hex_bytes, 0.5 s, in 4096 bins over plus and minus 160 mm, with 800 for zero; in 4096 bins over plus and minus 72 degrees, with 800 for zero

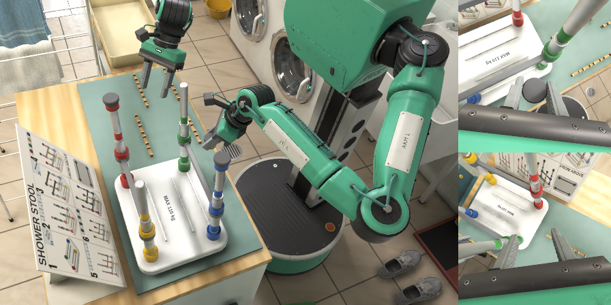R -138 742 795, -24 87 -43, -88 0 48, 54. L 17 829 701, -49 86 12, 23 0 97, 36. Base. Camera 1906, 7 78 62, 100 -8 0

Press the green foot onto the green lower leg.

45D53AA4786580D74681CAFB4284978EE7F8668C26800800800
